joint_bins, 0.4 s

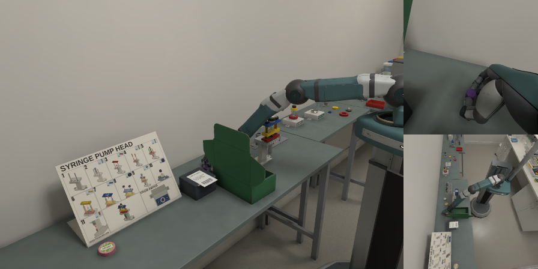R joints 56 90 51 -6 42, 507 -599 -2, 47 2 -88, 4 -100 0, 9, tips 17 29 106, 18 62 108, 6 43 74. Torso joints 778. Base. Camera 1110 591 763, -41 -82 -39, -89 46 -4

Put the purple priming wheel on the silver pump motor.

130 105 159 119 128 0 128 131 128 129 126 127 128 128 125 128 128 128 128
